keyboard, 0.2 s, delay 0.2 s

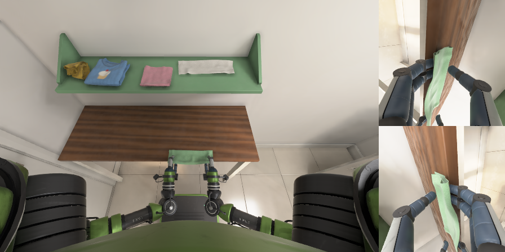R 110 794 256, -5 47 88, -8 88 -47, 21, tips 0 -20 145, 12 19 146, -12 18 147. L -93 795 257, 6 47 88, -7 -88 47, 22, tips 0 20 145, 12 -19 147, -12 -18 147. Base. Camera 1617, 0 85 52, 100 0 0

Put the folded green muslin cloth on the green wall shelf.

R> x12 thumb 0 2 0 index 0 -2 0 middle 0 -3 0 L> x22 thumb 0 -2 0 index 0 3 0 middle 0 3 0
